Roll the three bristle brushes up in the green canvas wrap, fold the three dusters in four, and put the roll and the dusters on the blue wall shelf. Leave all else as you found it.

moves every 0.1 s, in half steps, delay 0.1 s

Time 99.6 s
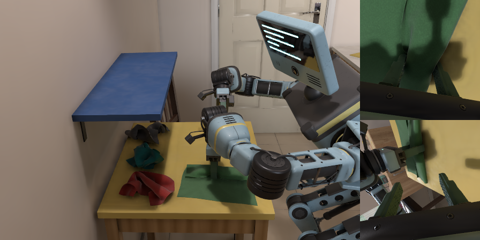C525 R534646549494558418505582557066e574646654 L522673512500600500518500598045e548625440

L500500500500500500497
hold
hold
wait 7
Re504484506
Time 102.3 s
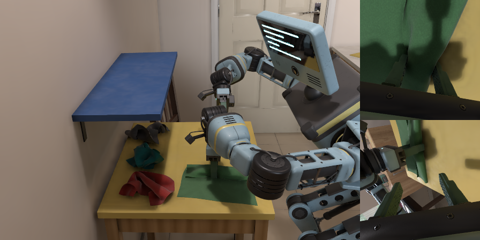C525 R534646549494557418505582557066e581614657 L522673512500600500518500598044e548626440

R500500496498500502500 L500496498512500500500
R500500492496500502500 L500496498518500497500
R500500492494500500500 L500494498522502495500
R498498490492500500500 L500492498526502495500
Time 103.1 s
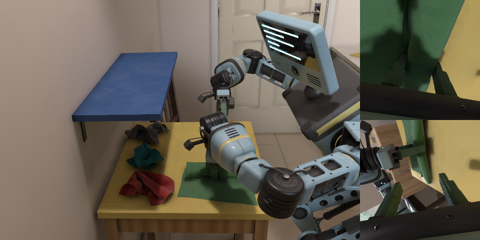C525 R534646546494551414504586551066e580618657 L522670511506595531517468593044e555633426

R500500488490500500500 L500492496530498495500
R500500488490500500500 L500492496532498495500
R497500486492500500500 L500490494532498495500
R499500486492500502500 L500490494532498495500
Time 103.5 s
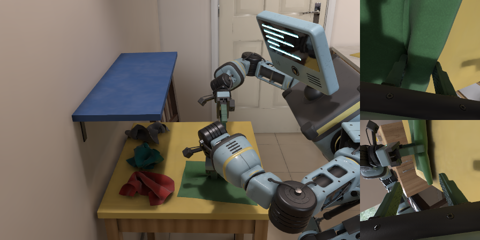C525 R534646543493545411504589545066e578621657 L522668510508585552514447584044e561638418

R499500486490500502500 L500490494530498495500
R497498486490500500500 L500490494530498495500
R499498484490500500500 L500488496532498495500
R499498482490500500500 L500486496532498495500
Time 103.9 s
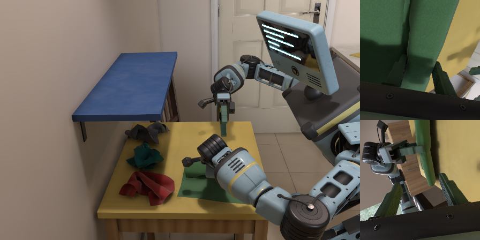C525 R533646540493539408503592539066e577624656 L522666509510573568511431572044e565643414

R499500482490500500500 L500484496530498497500
R497498482490500500500 L500484494530498497500
R499498480488500500500 L502482494532498497500e523516483
R499498478488500500500 L500480496532498497500
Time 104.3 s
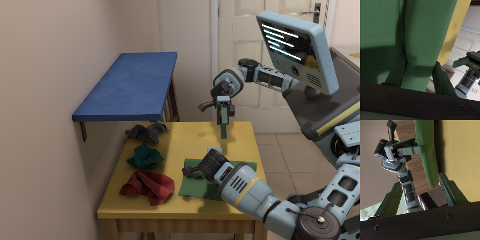C525 R533645536493532405502595531066e575629655 L522663508511552585507415552044e572649409

R499498478488500500500 L500478496530496495500
R497496476488500500500 L500476498530496495500
R497498474488500500500 L502474498532498497500
R497498472490500500500 L502474500532498497500
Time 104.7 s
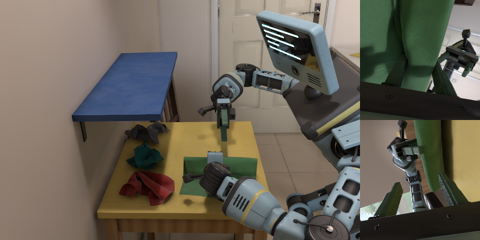C525 R533645531493523403502597523066e572634652 L522658507510531594503405531044e576653406

R497498470490500502500 L500472502532498497500
R499498468488500502500 L500466502532500497500e508540508
R499498466488500500500 L500464502530500497500e508548512
R497498468490500500500 L500468500528498497500e509548514
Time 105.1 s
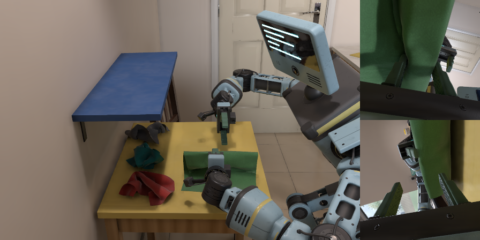C525 R532644524493515401501599515066e568639647 L522651507509508599501400508044e578661408

R497498470490500500500 L500472500524498499500e507542514
R499498478 L500478500518500499500e503534514
R499500486496500500500 L500484500512500500500e500524510
R500498494 Le502512506
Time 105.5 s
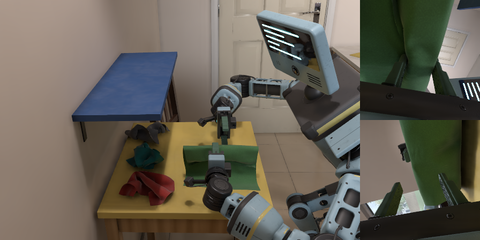C525 R532644519493510401501600510066e566643644 L522646507508494599500400494044e579668410

hold
hold
L500500502
hold
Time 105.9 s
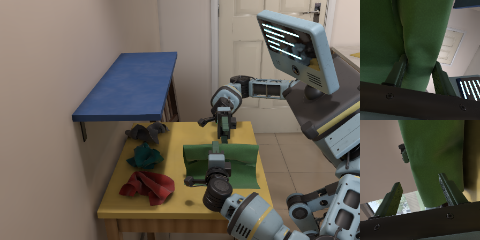C525 R532644518493509401501600509066e566643643 L522645507508491599500400491044e579669410

R500500500
hold
hold
hold
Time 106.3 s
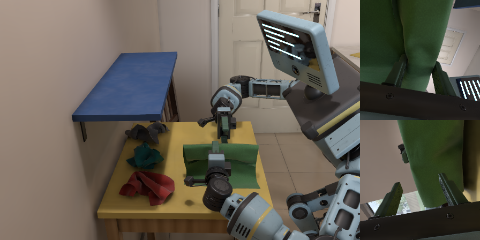C525 R532644518493509401501600509066e566643643 L522645507508491599500400491044e579669411

hold
hold
hold
R500500498
R500500494
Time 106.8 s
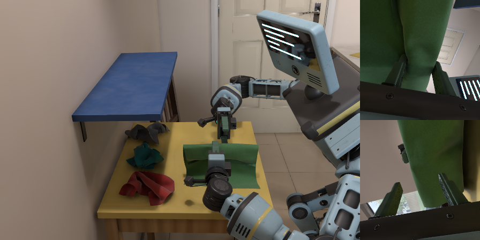C525 R532644518493509401501600509066e566643643 L522645507508491599500400491044e579669411

R500502488
R497502482
R497502476500502500497
R497502472500502500497
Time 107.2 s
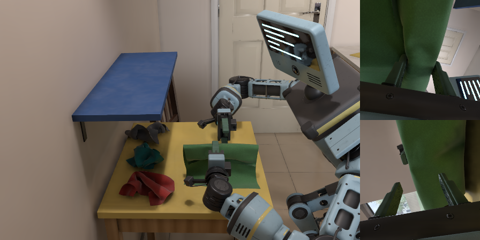C525 R531644515493509401501600509066e564643641 L522645507508491599500400491044e579669411

R497502468500500500500
R497502466
R497504468
R499502472
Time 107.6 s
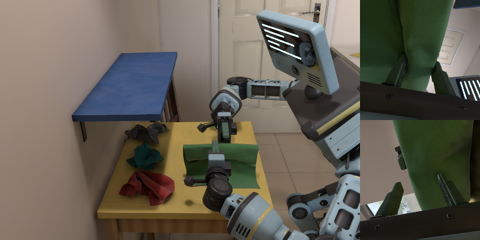C525 R531645507493509401501600509063e560642634 L522645507508491599500400491044e579669411

R499502476
R497502482
R498502488
hold
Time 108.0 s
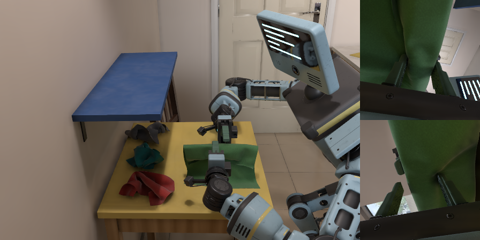C525 R530645503492509401501600509063e559641631 L522645507508491599500400491044e579669411

hold
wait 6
R500500500500500500497
hold
R500500500500500500497
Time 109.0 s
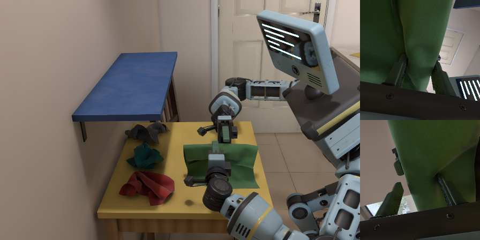C525 R530645503492509401501600509060e559641631 L522645507508491599500400491044e579669410

hold
R500498500500500500497
hold
R500500500500500500497
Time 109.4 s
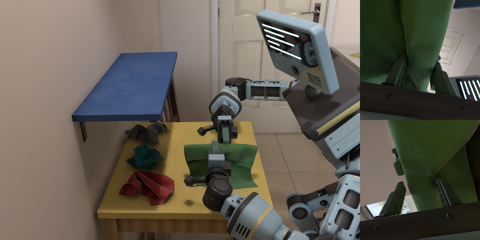C525 R530645503492509401501600509054e559641631 L522645507508491599500400491044e579669411

hold
R500500500498500500497
hold
R500498500500500500497
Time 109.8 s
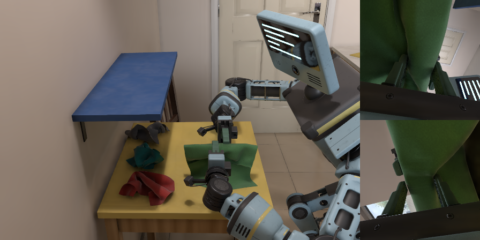C525 R530646503492509401501600509048e559642631 L522645507508491599500400491044e579669411

hold
R500496500500500500497
hold
R500496500498500500497
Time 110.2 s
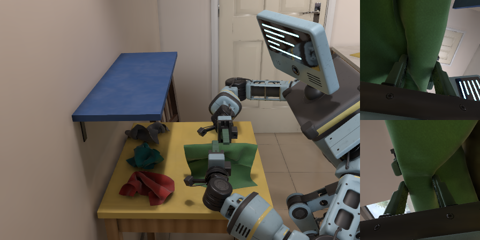C525 R530646503493510401501600509044e559641631 L522644507508491599499400491044e579669411

hold
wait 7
R500496500
hold
hold
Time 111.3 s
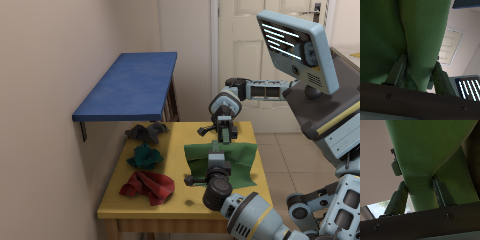C525 R530645503493509401501600509044e559641631 L522644507508491599499400491044e579669411

L500500500500500500500
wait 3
L500500500500500500500
hold
hold
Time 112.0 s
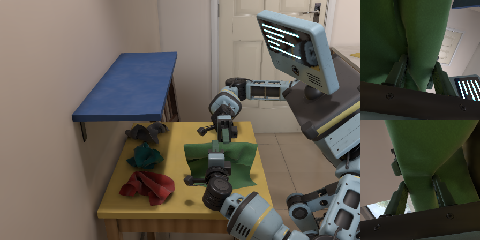C525 R530645503493509401501600509044e559641631 L522644507508490599499400490044e579669411

hold
L500500500
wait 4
L500500500500500500512
hold
hold
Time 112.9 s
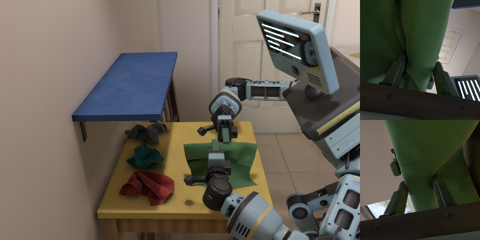C525 R530645503493509401501600509044e559641631 L522644507508490599499400490056e579669411

hold
hold
hold
hold
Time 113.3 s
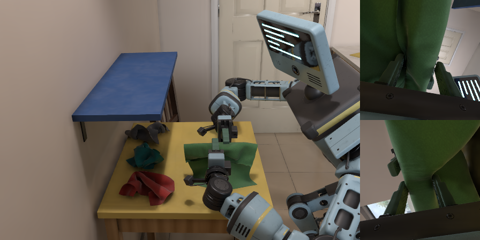C525 R530645503493509401501600509044e559641631 L522644507508490599499400490056e579669411

R500500500502500500500 L500506492498500500500
L501512482494500502500e510504496
R500500500504500500500 L499512472494500502500e512508496
R500502500506500500500 L499510466494500500503e512510496
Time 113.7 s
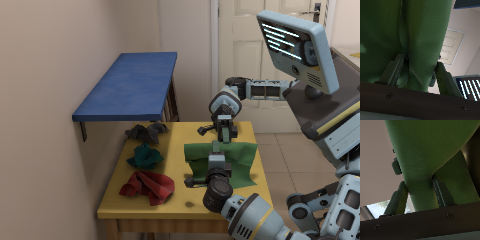C525 R530645503493510401501600510044e559640631 L522645505508493599500400493056e580669410

R500502502512500500500 L496506462490500500500e510506496
R502504502516500499500 L497502464488500500500e508500496
R502504504524500499500 L499498466488500502500e506490492
R502508504530500499500 L499498470486500501500
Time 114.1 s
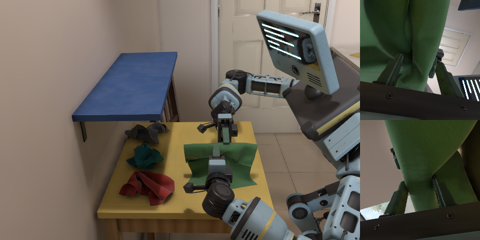C525 R531646504493519402502598519044e558632631 L521646497508500600500400500059e582670409

R502508506532500499500 L497496472486500501500
R502510508532500497500 L497494476486500501500
R500508510532500497500 L499494478484498501500
R500508508532500499500 L499494482484498503503
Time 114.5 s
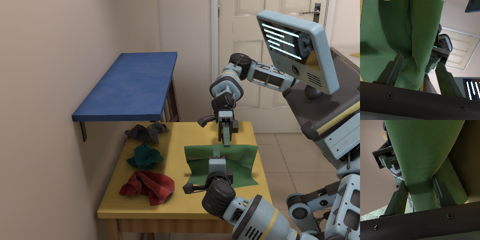C525 R531648506493544411504590544044e561609626 L521645491507512599501401512059e582664406

R502510508532500499500 L499496486484500503500
R500512510532500497500 L498496488484500501500
R500514512532500497500 L500496488482500501500
R500514512532500499500e511462466 L500496490482500501500
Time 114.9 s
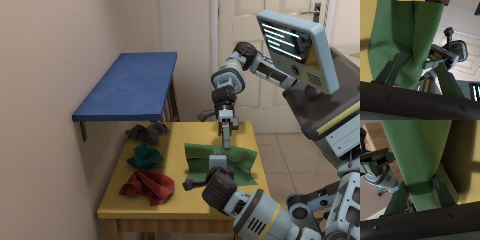C525 R531650508494564423505577564043e564597619 L520644488507524597502403524062e581660405

R503514514534500499500e507474468 L500496490482500501500
R501516514532500499500e501486470 L500498492482500501504
R501516514532500497500e499490470 L500500492482500503500
R501518514532500497500e497494468 L500502494480500503506
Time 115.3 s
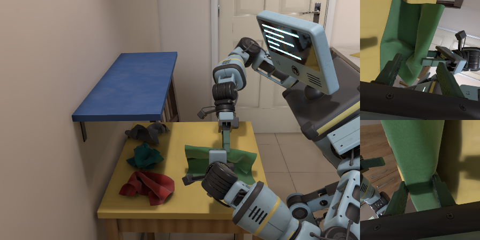C525 R531653511495579438506562578043e565594614 L520644486507535593503407535062e580657405

R501520516532502499500e495498468 L500504494480500501500
R503524518532500499500e493504470 L500506496480500501508
R503524520532500499497e493506470 L498504496480500501500
R501528520532500497500e491512468 L500504496478500501500
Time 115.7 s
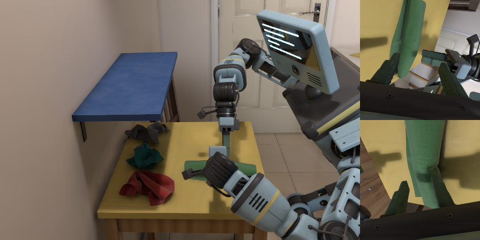C525 R531657514497591459507541591041e564593607 L520645485506549587504413549070e578653405

R501530520532500497497e489516468 L500504496478500503500
R501526516526500499500e491514474 L500506498482500503500
R500512508 L500504500490500500500
hold
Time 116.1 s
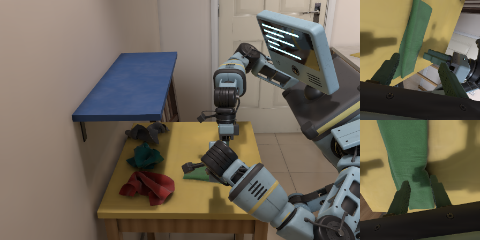C525 R532663518498598478507522597036e561596600 L520646484506561579505421561070e575650406

hold
R500498502 L500500502498504504500
R500496502498500500503e494512512 L502502502494508506504
R500492504494500500500e493516520 L504504504490514510500
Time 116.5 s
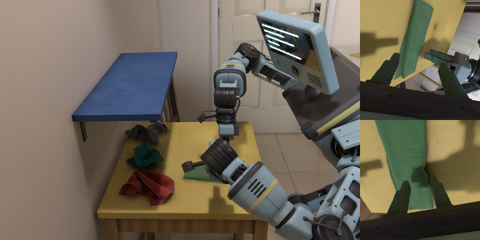C525 R531662518498598478507522597037e561596600 L520646485506562578508422562070e574650407

R500490508492500500500e495514526 L502504506489518514500
R500486510492500500500e497512530 L502504508487520519500
R502486512492500500503e497512530 L504506508485522519505
R503488514492500500500e497514530 L504508508483522519500
